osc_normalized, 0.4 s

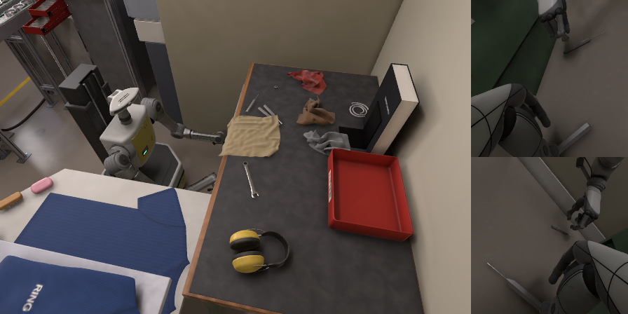R 596 73 56, 19 2 -98, -10 100 0, 18, tips 16 26 122, 17 73 124, 7 47 80, -11 44 71. L 568 364 56, 11 10 -99, -67 75 0, 17, tips 16 -26 123, 18 -72 124, 7 -47 80, -11 -43 72. Base. Camera 911 -971 1820, -14 61 -78, 98 21 -1

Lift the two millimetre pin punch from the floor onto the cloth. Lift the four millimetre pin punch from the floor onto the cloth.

[-0.005, 0.003, -0.082, -0.007, 0.044, 0.001, 0.77, 0.003, 0.029, -0.006, 0.011, -0.046, -0.011, 0.000, 0.003, -0.009, -0.002, 0.003, -0.009, 0.000, 0.001, -0.082, -0.021, 0.022, 0.000, 0.78, -0.001, -0.025, -0.001, 0.000, 0.004, 0.000, 0.000, 0.007, 0.000, 0.001, -0.005, -0.004, 0.000, 0.000, 0.000]
